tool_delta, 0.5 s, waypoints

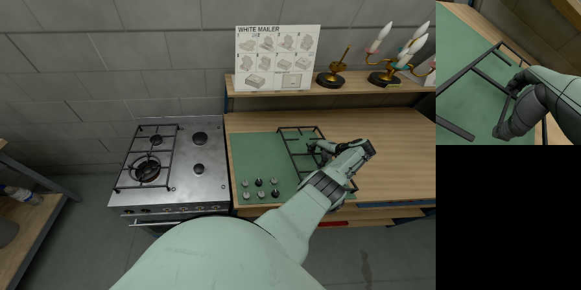R 549 719 505, 0 100 -1, -4 1 100, 82, tips 20 1 149, 32 102 150, 8 103 150, -13 48 79. Base. Head -1 50. Camera 1641, 0 77 64, 100 0 0

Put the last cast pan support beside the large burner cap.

R500499479500500500482t503551493i498479498m500477495r500500493 B500500500
